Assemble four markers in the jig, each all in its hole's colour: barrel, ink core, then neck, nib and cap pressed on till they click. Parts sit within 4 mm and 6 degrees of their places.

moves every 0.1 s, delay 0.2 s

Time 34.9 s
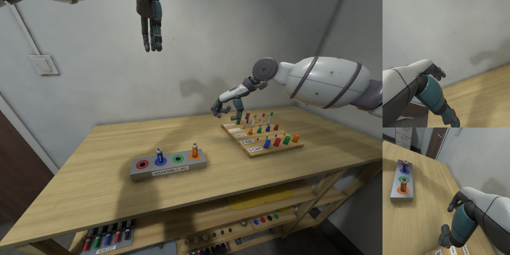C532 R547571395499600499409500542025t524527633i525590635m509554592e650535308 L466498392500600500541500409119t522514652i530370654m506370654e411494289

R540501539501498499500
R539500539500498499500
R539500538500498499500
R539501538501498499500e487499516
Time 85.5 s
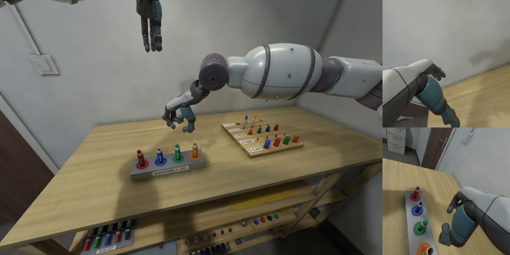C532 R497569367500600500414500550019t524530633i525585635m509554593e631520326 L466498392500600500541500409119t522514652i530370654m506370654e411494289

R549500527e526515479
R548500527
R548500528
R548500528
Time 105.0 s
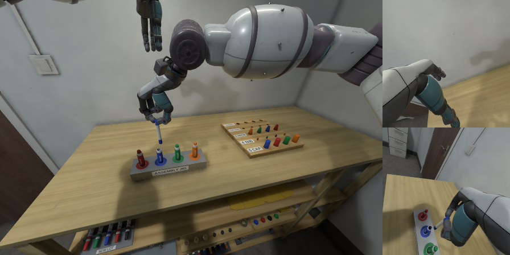C532 R471553349500600500414500550001t524541633i527569635m509554581e609503334 L466498392500600500541500409119t522514652i530370654m506370654e411494289

hold
R499502498t502503499m500501499
R497504496
R496506494
R496507494
R497507495
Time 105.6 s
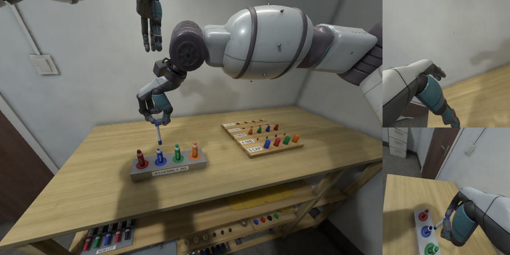C532 R470554348500600500414500550001t525541633i527569635m509555580e609503335 L466498392500600500541500409119t522514652i530370654m506370654e411494289

R498507497
R500507498
R500507499e499505502
R500505500
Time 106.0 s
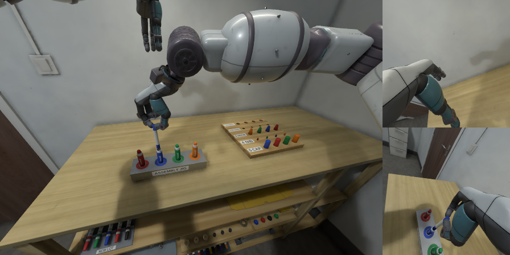C532 R469557346500600500414500550001t525541633i527569635m509555580e608504335 L466498392500600500541500409119t522514652i530370654m506370654e411494289

hold
hold
hold
R500506500
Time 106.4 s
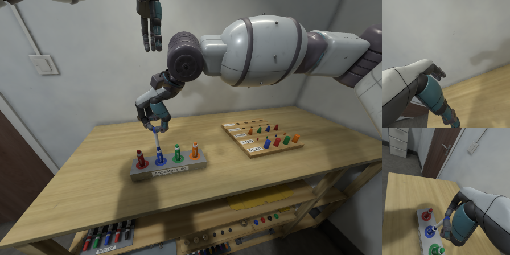C532 R469559346500600500414500550001t525541633i527569635m509555580e608505336 L466498392500600500541500409119t522514652i530370654m506370654e411494289

R500513500
R501518500
R501520500
R501523500e500513504
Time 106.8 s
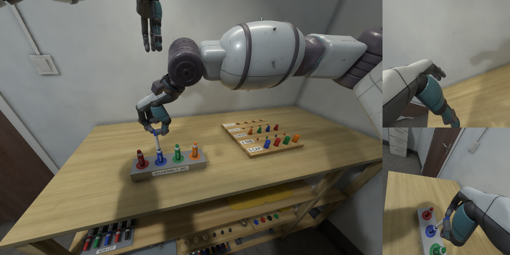C532 R469563346500600500414500550001t525541633i527569635m509555580e608506336 L466498392500600500541500409119t522514652i530370654m506370654e411494289

R501524500
R500523500
R500520500
R500516499
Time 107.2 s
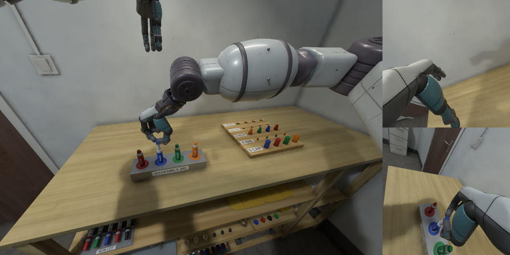C532 R469574346500600500414500550001t525541633i527569635m509555580e608511338 L466498392500600500541500409119t522514652i530370654m506370654e411494289

R501512499
R501507500
R500502500
hold
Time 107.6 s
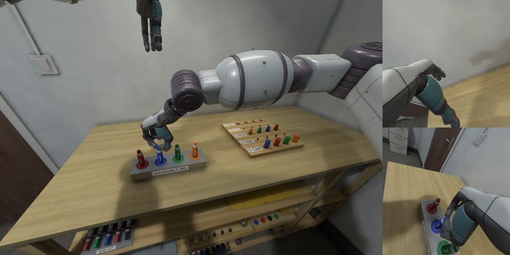C532 R470579346500600500414500550001t525541633i527569635m509555580e608513338 L466498392500600500541500409119t522514652i530370654m506370654e411494289

hold
R500501500t500502500
R500502500t500501500i500499500
Rt500499500i500501500
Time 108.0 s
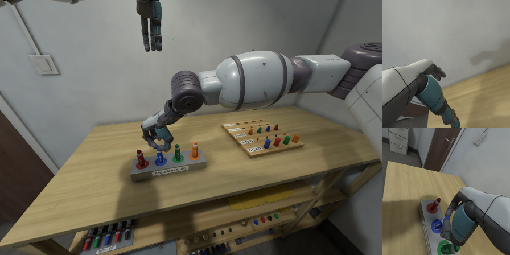C532 R470579346500600500414500550001t525540633i527569635m509555580e608513338 L466498392500600500541500409119t522514652i530370654m506370654e411494289

hold
Rt500499500i500501500
R500499500t500499500i500501500
R500494500t500497500i499503500
